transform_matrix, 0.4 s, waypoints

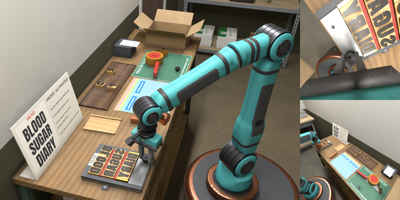R 529 152 47, 0 0 -100, 76 -64 0, 28. Camera 662 1046 942, -13 -81 -57, -99 14 2
matrix: 0.645 0.764 0.003 0.529 0.764 -0.645 -0.001 0.152 0.001 0.003 -1.000 0.047; gripper: 0.028

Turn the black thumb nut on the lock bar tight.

matrix: 0.604 0.797 0.002 0.529 0.797 -0.604 -0.002 0.152 -0.001 0.002 -1.000 0.047; gripper: 0.043
